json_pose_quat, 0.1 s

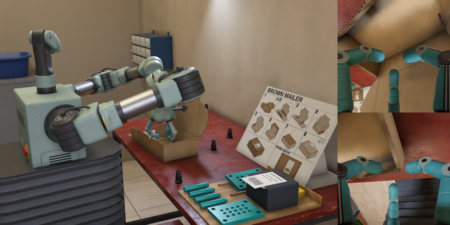R 454 -12 104, 17 17 -97, -75 -62 -24, 41, tips 0 -29 133, 25 14 132, -25 14 132. L 524 124 122, 10 -18 -98, 13 98 -17, 34, tips 0 25 132, 22 -12 132, -22 -12 133. Base. Camera -209 -1326 604, 45 86 -26, 88 -47 -3
{"right": {"position": [0.454, -0.012, 0.104], "rotation": [0.113, -0.898, 0.424, -0.039], "gripper": 0.041, "thumb": [0.000, -0.029, 0.133], "index": [0.025, 0.014, 0.132], "middle": [-0.025, 0.014, 0.132]}, "left": {"position": [0.524, 0.124, 0.122], "rotation": [0.054, 0.060, 0.993, -0.088], "gripper": 0.034, "thumb": [0.000, 0.025, 0.132], "index": [0.022, -0.012, 0.132], "middle": [-0.022, -0.012, 0.133]}, "base": [0.000, 0.000, 0.000]}

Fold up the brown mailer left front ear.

{"right": {"position": [0.479, 0.011, 0.104], "rotation": [0.075, -0.786, 0.614, -0.009], "gripper": 0.047, "thumb": [0.000, -0.032, 0.133], "index": [0.027, 0.016, 0.132], "middle": [-0.027, 0.016, 0.132]}, "left": {"position": [0.511, 0.170, 0.121], "rotation": [0.039, 0.003, 0.997, -0.073], "gripper": 0.039, "thumb": [0.000, 0.029, 0.132], "index": [0.024, -0.014, 0.132], "middle": [-0.024, -0.014, 0.133]}}
